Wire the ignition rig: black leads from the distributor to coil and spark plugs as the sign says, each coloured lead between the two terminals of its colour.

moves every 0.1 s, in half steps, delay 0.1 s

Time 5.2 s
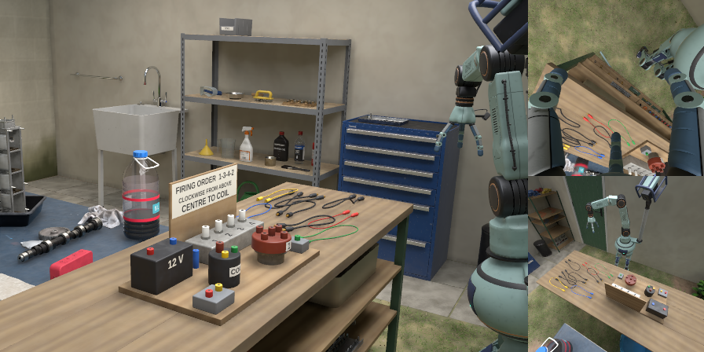C514 R675590742500600500464500407142t500418647i571541647m429541647e667512657

hold
R500494500
R498480501e500480500
R498462501e502460499
R496450501501500502500e502450499
R496452501e502452499
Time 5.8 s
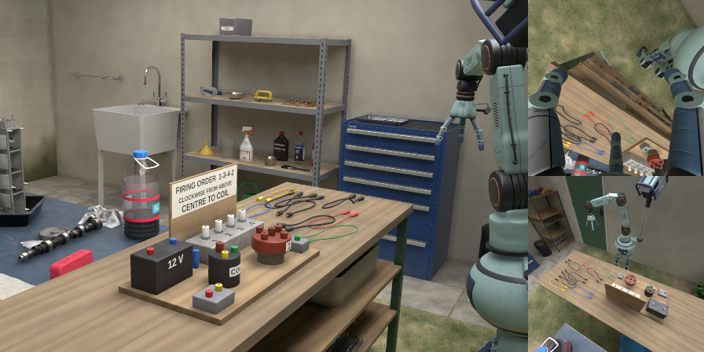C514 R675583742500600500464500407142t500418647i571541647m429541647e667508657

R500456500e503452501
R502462499e503452501
R500472500499500498500e503454503
R502488499e504466505
hold
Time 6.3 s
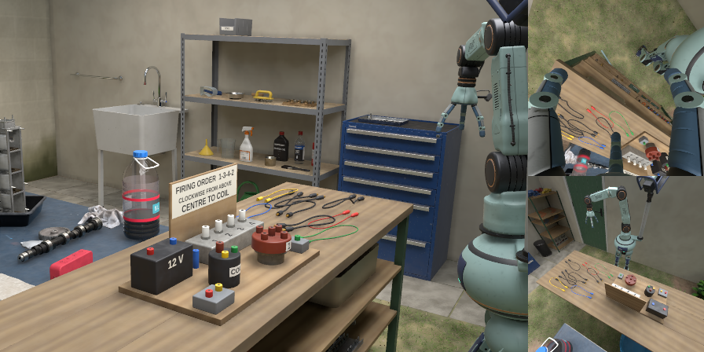C514 R674573742499600500464500407142t500418647i571541647m429541647e668495657

hold
hold
hold
Rt500503500i496498500m504498500
Rt500506501i492495502m508495502
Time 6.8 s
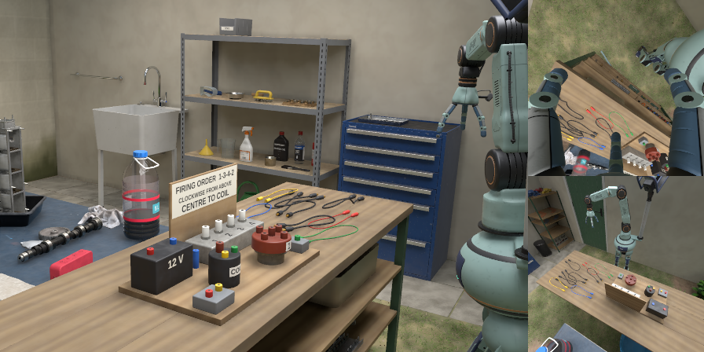C514 R675573742500600500464500407142t500418647i571541647m429541647e668493657

Rt500525506i476486506m524486506
Rt500526506i476486505m524486505
Rt500522503i476486502m524486502
Rt500512500i476486499m524486499
Rt500509499i478487498m522487498
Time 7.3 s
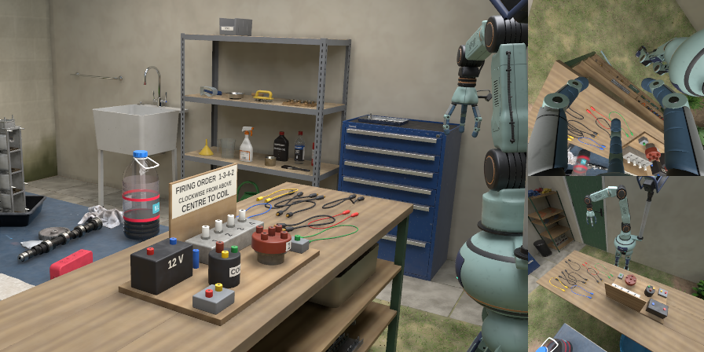C514 R675573742500600500464500407082t500448653i541523652m459523652e668493657

Rt500509497i481489497m519489497
Rt500511496i482490497m518490497
R500500500t500511495i484491496m516491496
Rt500507497
hold
